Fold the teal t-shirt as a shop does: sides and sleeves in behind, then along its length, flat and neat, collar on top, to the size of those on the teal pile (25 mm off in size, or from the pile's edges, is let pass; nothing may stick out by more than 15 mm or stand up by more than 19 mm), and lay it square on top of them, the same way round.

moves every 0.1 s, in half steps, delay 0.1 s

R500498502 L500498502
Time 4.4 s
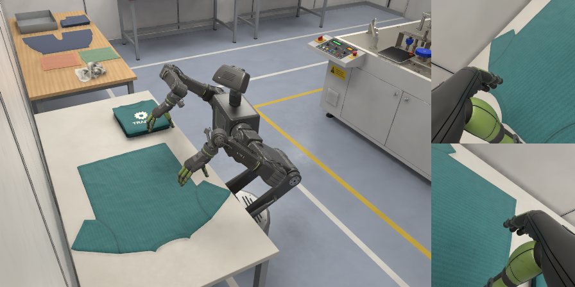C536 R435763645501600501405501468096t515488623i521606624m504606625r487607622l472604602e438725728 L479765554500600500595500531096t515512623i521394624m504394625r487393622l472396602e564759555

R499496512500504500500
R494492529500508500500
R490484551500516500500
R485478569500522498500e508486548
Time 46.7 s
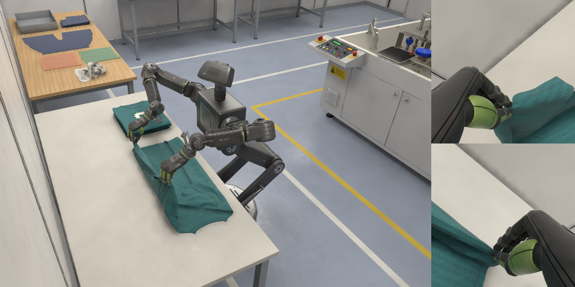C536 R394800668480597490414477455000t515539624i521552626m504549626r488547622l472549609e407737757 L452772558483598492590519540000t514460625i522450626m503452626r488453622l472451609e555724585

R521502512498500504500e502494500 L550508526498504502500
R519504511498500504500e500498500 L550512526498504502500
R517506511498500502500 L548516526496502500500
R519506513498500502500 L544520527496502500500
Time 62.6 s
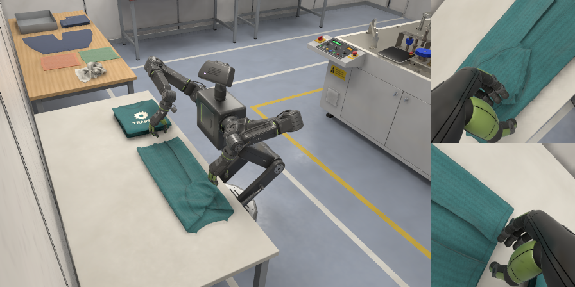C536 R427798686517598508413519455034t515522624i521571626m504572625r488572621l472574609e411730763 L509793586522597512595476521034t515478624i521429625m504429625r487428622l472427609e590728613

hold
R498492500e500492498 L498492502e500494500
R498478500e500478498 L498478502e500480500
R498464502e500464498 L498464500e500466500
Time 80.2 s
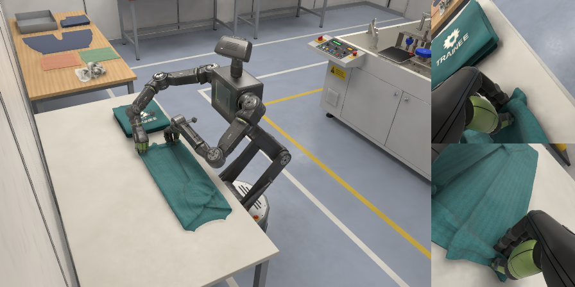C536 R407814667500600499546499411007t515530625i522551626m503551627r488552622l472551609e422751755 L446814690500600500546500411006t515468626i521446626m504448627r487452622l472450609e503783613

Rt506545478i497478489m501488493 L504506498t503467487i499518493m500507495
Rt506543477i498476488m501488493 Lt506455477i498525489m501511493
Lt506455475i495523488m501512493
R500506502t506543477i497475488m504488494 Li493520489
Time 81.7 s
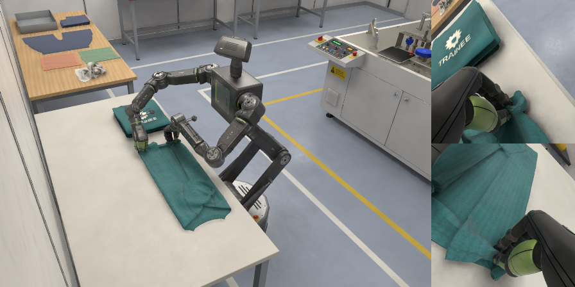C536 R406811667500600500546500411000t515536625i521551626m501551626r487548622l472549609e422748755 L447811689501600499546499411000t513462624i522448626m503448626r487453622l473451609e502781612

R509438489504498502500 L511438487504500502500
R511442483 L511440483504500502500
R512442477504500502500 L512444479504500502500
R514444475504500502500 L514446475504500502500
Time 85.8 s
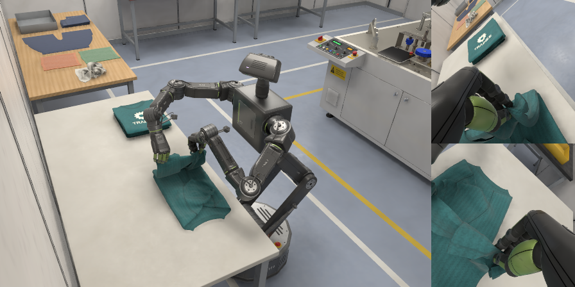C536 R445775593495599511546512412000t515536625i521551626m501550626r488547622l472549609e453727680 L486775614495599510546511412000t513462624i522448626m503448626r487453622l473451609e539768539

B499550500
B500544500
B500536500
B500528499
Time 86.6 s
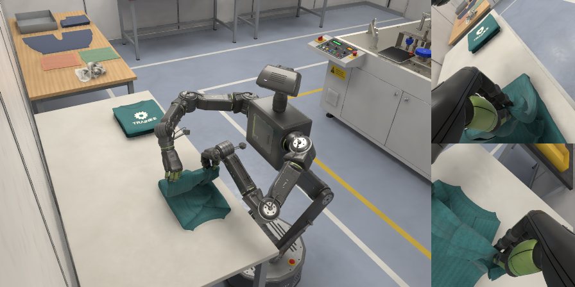C536 R460775565494599511546513412000t515536625i521551626m501550626r488547622l472549609e468727652 L501775585495599510546512412000t513462624i522448626m503448626r487453622l473451609e553768510

hold
hold
hold
hold
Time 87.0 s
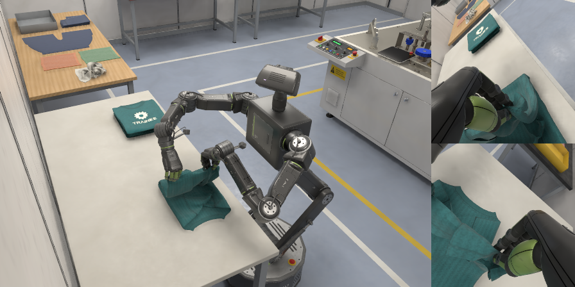C536 R460775565495599511546512412000t515536625i521551626m501550626r488547622l472549609e468727652 L500775586495599510546511412000t513462624i522448626m503448626r487453622l473451609e554768510

hold
hold
R506506496502500502500 L504506496502500502500
R509514485504500504500 L509516487504500504500
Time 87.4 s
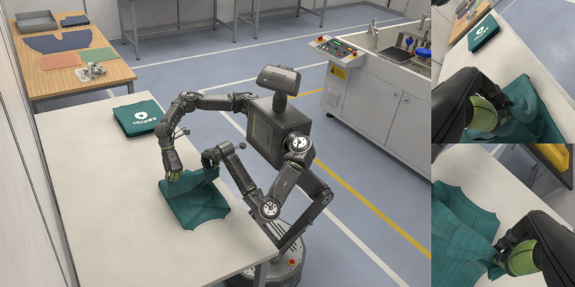C536 R460775565495599511546512412000t515536625i521551626m501550626r488547622l472549609e468727652 L501775586495599510546511412000t513462624i522448626m503448626r487453622l473451609e554768510

R514526475508500503500 L514526477508500503500
R518532469510500505500 L516532471512500505500
R518536469513500507500 L518538469513500507500
R516536471513500507500 L518540471513500507500
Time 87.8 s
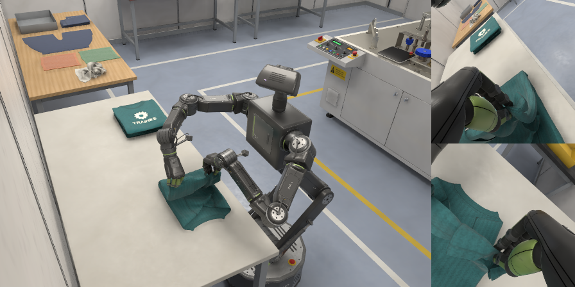C536 R462781560492598517546519413000t515536625i521551626m502550626r488547622l472549609e470728645 L503780581492598516545518413000t513462624i522448626m503447626r487453622l473451609e563773507

R516538473513500507500 L516540473513500507500
R516540473513500507500 L514540475513500507500
R516540475511500507500 L514540475512500505500
R514542475511500507500 L514542475512500505500
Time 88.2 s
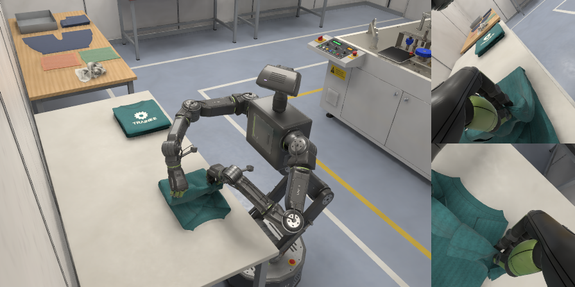C536 R465789554487595527545530416000t515536625i521551626m502550625r488547622l472549609e474730634 L506789575486596526544529415000t513461624i522448626m503447626r487453622l473451609e579779505

R512542477511500507500 L512542477510500505500
R512542479511500507500e526536452 L512544479510500505500
R511544481508500505500 L511544481510500505500
R511544485506500504500e525544466 L511544485506500504500
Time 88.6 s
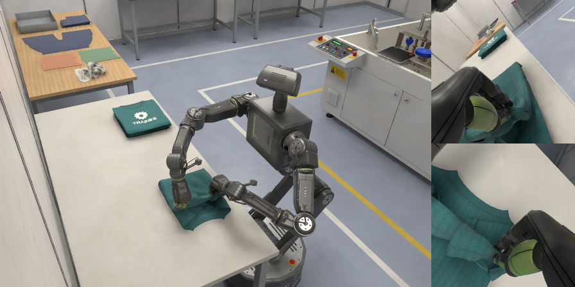C536 R468799548482592535543539419000t515536625i521551626m502550625r488547622l472549609e480735623 L509799570482592534543539418000t513461624i522448626m503447626r487453622l473451609e591783506

R507534489504500504500 L507534489504500504500
R506526496 L506526496
R502512500502500502500 L504514500
L502504502500500500500
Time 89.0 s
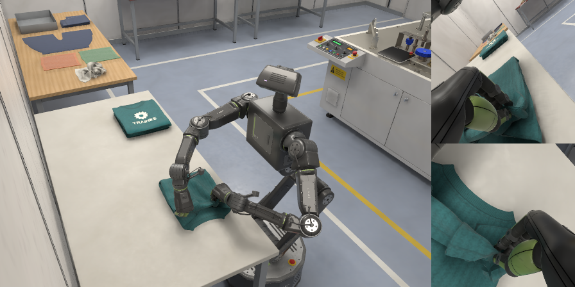C536 R470807546480590538542543420000t515536625i521551626m502550625r488547622l472549609e484742618 L510807567480590538542543420000t513461624i522448626m503447626r487453622l473451609e597786507

L500498502
hold
hold
hold
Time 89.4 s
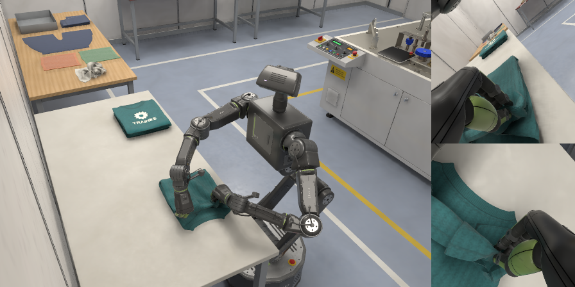C536 R470808546479590539542544420000t515536625i521551626m502550625r488547622l472549609e484742617 L510808567480590538542543420000t513461624i522448626m503447626r487453622l473451609e598786507

L500498504
L500498506
hold
R500498504 L500498504
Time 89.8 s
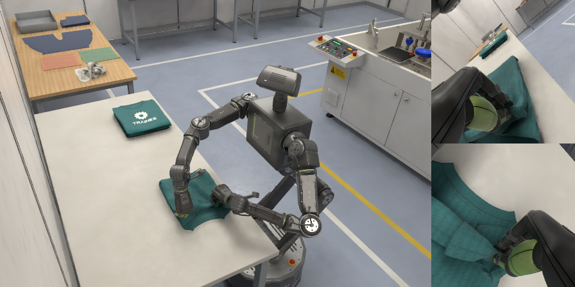C536 R470808546479590539542544420000t515536625i521551626m502550625r488547622l472549609e484742617 L510808567480590538542543420000t513461624i522448626m503447626r487453622l473451609e598786507

hold
L500498502
hold
Rt506542477 Lt508460477
R500498504498500498500t505536482i497480490m503491495r499503500l499503501 L500498504t507466482i497520490m502509494r500496500l499496501
R500498504494502496500t502513495i499499498m502506499r499515502l498513502 L498500506496502498500t504490495i499501498m501495498r499485502l498489502
R500500504492502495500t500486500i499519500m501521500r499525501l499524501 L498500506494502496500t502516501i499481500m501484500r499478501l498477501
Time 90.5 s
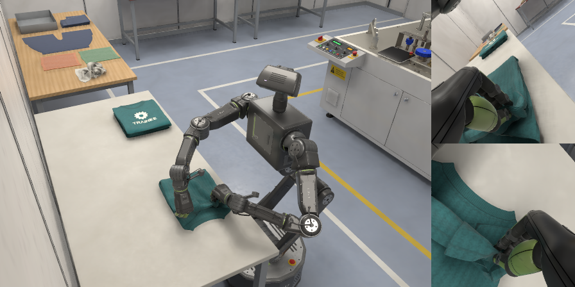C536 R470808546480590538542543420000t515537625i522551626m502550626r487548622l472550609e484742617 L510808567480590538542543420000t513461624i522448626m503447626r487452622l473451609e597786507

R502500504492500495500t500479500i499523500m501521500r500526500l501524499 L498500504492500495500t501525501i499479500m500482500r500479500l500477500
R502500504490500495500t499475500i499521498m502517499r501515499 L498500504490500495500t502527501i499478498m500483500r502487499l501485499
R502500502488500495500t500487500i500512499m501510500r501508499l502508499 L500500504487500493500t501513500i499489499m500489500r501491499l502492499
R502500500485500493500t500497500i500504500 L500500502485500493500t500503500m500495500r501494499l501494499
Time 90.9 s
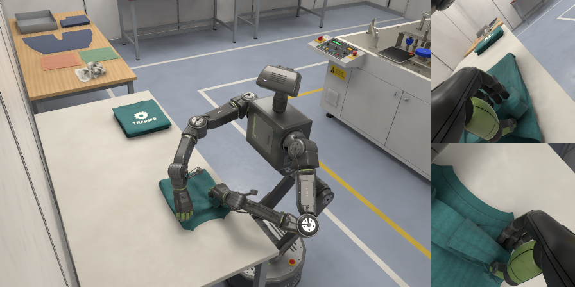C536 R470808546484593532543536417039t515519624i521574626m504573625r487575623l471576610e481744621 L509809568483593533543537417040t515481625i521426626m504427625r487428623l471426610e594785507

R502502498483500493500l501502500 L502500498483498493500t500498500i500500501r500496499
R506502494481500491500i500499500 L505500492481498491500
R509502487479500490500 L509500485479500490500t500499500
R509502483479500490500 L511502483479500488500
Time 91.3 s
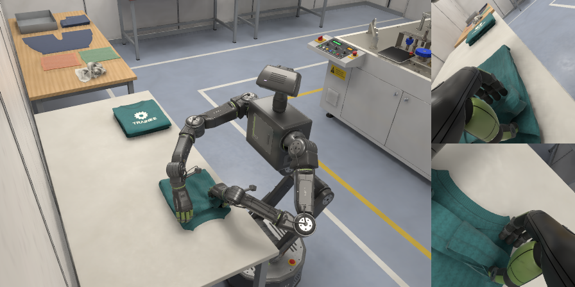C536 R471809544489597521545523414047t515516624i521578626m504578626r487578622l473579609e478746626 L510809566489597521545524414047t515484624i521422626m504423625r488423622l472420610e591783505

R511502483481500489500 L511500481479500490500
R513500481483500491500 L513500481483500491500
R514500479485500493500 L514498479485500493500
R514498475486500495500 L516498477488500495500
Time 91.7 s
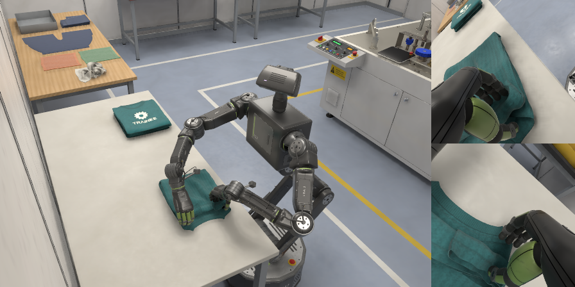C536 R473810539497600507546508411047t515516624i521577625m504578626r487578622l473580609e478751629 L513810561497600507546508412046t515484625i521422626m504423625r488422621l472420610e588779503

R516498475488500495500 L516498473488500495500
R516498473488500495500 L516498471490500495500
R516498471488500495500 L516500471490500495500
R516498475490500495500 L516500473490500495500
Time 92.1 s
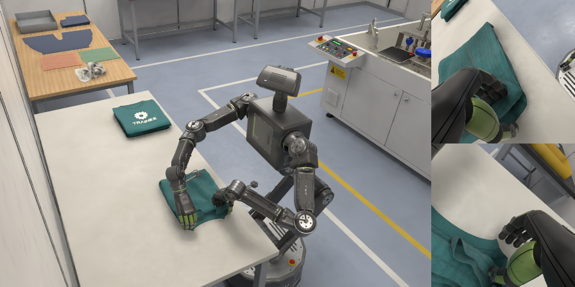C536 R476810532501600497546497411047t515516624i521577625m504578626r487578622l473580609e479754627 L516810555501600498546498411046t515484625i521422626m504423625r488422621l472420610e590776501

R514498477492500495500 L514498479492500497500
R511498483494500496500 L511496483494500496500
R507498489494500498500 L507498489
R506494496494500498500 L504496496
